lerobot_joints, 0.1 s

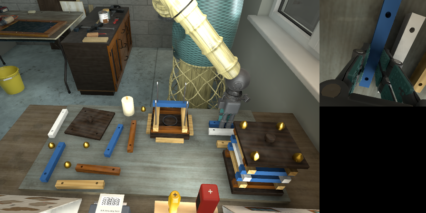R joints 121 7 44 111 -67 -44 -12, 615 76 867, 0 0 -100, 100 5 0, 21. Torso joints 641. Base. Camera 1261 -151 1514, -74 -8 -67, -11 99 0
{"j1.pos": 120.8, "j2.pos": 7.1, "j3.pos": 44.2, "j4.pos": 111.0, "j5.pos": -67.1, "j6.pos": -44.2, "j7.pos": -12.0, "grip.pos": 19, "t1.pos": 641.1, "forward.pos": 0.0, "left.pos": 0.0, "turn_left.pos": 0.0}

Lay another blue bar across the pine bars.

{"j1.pos": 123.1, "j2.pos": 8.8, "j3.pos": 46.3, "j4.pos": 111.6, "j5.pos": -64.7, "j6.pos": -47.0, "j7.pos": -13.7, "grip.pos": 0, "t1.pos": 641.8, "forward.pos": 0.2, "left.pos": 0.0, "turn_left.pos": 0.0}
